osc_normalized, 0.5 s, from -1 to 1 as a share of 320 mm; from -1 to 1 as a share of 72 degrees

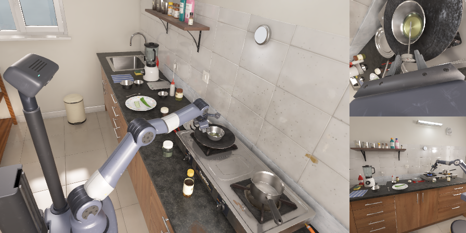R 732 240 212, 40 34 -85, -14 -90 -42, 37. Base. Camera 115 -659 931, 37 77 -53, 92 -39 8

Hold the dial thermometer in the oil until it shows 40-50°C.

[0.000, 0.000, 0.000, 0.000, 0.000, 0.000, 0.50, 0.000, 0.000, 0.000]
